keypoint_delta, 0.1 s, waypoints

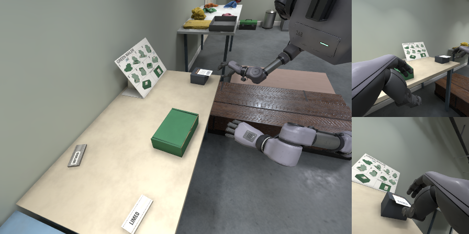R 263 599 1052, -68 62 39, -41 -76 50, 34, tips 15 22 124, 23 72 125, 5 71 125, -13 72 122, -33 73 109. L 239 570 499, 3 75 67, 79 38 -47, 64, tips 15 -7 125, 24 -86 126, 5 -86 126, -14 -87 122, -36 -87 109. Base. Camera 714, -5 68 73, 100 7 0

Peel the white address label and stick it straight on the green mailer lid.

R522526529473470514479466490t500500500i500499500m500499500r500500500l500500500 L500501500505501499498497503t500499500i500500500m500500500r500500500l500501500 B500500500
